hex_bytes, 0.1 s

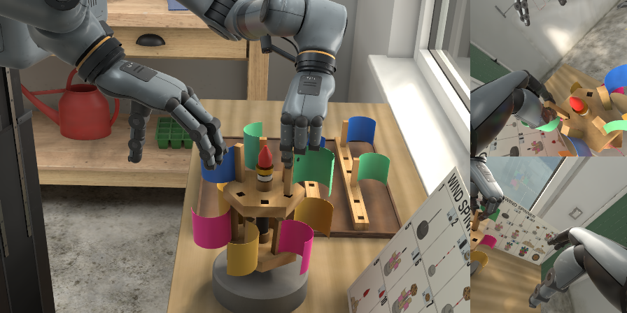R -69 433 832, 21 98 -7, 93 -22 -29, 96, tips 17 -13 122, 29 106 123, 6 107 125, -18 107 121. L 104 534 1013, -1 100 -5, 22 5 97, 0, tips 17 -35 123, 24 -56 125, 6 -45 63, -14 -43 56. Base. Camera 812, 1 47 88, 100 -2 0

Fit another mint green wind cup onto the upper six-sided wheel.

8008008008008008000008008008008008008008008008008008008008008038127FE8027D8FFF800800800800800800800800800800800800800800800
